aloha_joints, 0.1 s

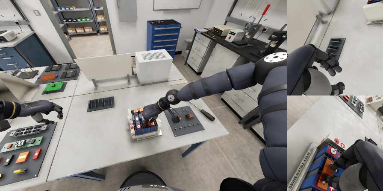R joints 102 32 -134 110 -51 18 121, 416 -50 126, 4 4 -100, -12 99 4, 2, tips 15 35 124, 16 59 125, 7 45 63, -10 42 56, -22 41 51. L joints 112 104 -113 121 97 -56 -21, 392 400 243, -1 0 -100, -82 57 0, 19, tips 15 -30 124, 24 -64 125, 7 -64 125, -10 -40 66, -22 -39 60. Torso joints 865. Base. Camera 128 -4 676, 67 -4 -74, -5 -100 0
[1.949, 1.814, -1.975, 2.112, 1.692, -0.977, -0.360, 0.20, 0.015, -0.030, 0.124, 0.024, -0.064, 0.125, 0.007, -0.064, 0.125, -0.010, -0.040, 0.066, -0.022, -0.039, 0.060, 1.780, 0.560, -2.340, 1.917, -0.889, 0.317, 2.109, 0.02, 0.015, 0.035, 0.124, 0.016, 0.059, 0.125, 0.007, 0.045, 0.063, -0.010, 0.042, 0.056, -0.022, 0.041, 0.051, 0.865, 0.000, 0.000, 0.000]

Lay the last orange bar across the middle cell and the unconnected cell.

[1.949, 1.813, -1.975, 2.112, 1.692, -0.978, -0.359, 0.20, 0.015, -0.030, 0.124, 0.024, -0.064, 0.125, 0.007, -0.063, 0.125, -0.010, -0.040, 0.066, -0.021, -0.039, 0.060, 1.781, 0.560, -2.339, 1.917, -0.888, 0.319, 2.108, 0.00, 0.016, 0.037, 0.123, 0.016, 0.056, 0.124, 0.007, 0.045, 0.063, -0.011, 0.042, 0.056, -0.021, 0.041, 0.051, 0.865, 0.000, 0.000, 0.000]
